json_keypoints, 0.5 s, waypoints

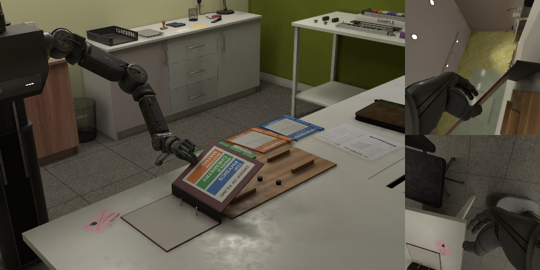R 400 -264 136, 56 80 -21, -12 -17 -98, 22, tips 12 22 104, 20 57 105, 6 57 105, -8 34 55, -18 33 50. L 594 405 99, 88 25 -40, -47 48 -74, 18, tips 13 -24 104, 20 -55 106, 5 -55 105, -8 -34 56, -18 -33 50. Base. Camera 1856 -600 920, -70 58 -41, 65 76 -3
{"right": {"points": [333.1, -360.3, 161.5, 402.7, -260.4, 156.8, 397.7, -267.8, 115.7], "thumb": [12.4, 22.3, 104.3], "index": [20.0, 57.0, 105.3], "middle": [5.6, 56.9, 105.5], "ring": [-8.3, 33.9, 55.4], "little": [-18.3, 33.1, 50.0]}, "left": {"points": [488.4, 375.0, 147.3, 585.3, 413.7, 85.1, 603.3, 395.5, 113.6], "thumb": [12.8, -23.9, 104.1], "index": [19.8, -54.7, 105.5], "middle": [5.4, -55.1, 104.9], "ring": [-8.3, -33.6, 55.6], "little": [-18.1, -33.0, 49.8]}, "base": [0.0, 0.0, 0.000]}

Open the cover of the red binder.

{"right": {"points": [333.1, -360.4, 161.4, 402.7, -260.5, 156.9, 397.7, -267.8, 115.5], "thumb": [12.6, 21.9, 104.6], "index": [20.0, 57.4, 105.1], "middle": [5.6, 57.0, 105.5], "ring": [-8.4, 34.0, 54.6], "little": [-18.1, 33.1, 50.1]}, "left": {"points": [496.8, 407.7, 129.1, 581.5, 422.2, 42.5, 607.4, 416.1, 78.2], "thumb": [11.8, -20.9, 104.1], "index": [19.8, -57.7, 105.5], "middle": [5.4, -58.1, 104.9], "ring": [-8.9, -33.7, 55.8], "little": [-17.7, -33.0, 50.6]}}
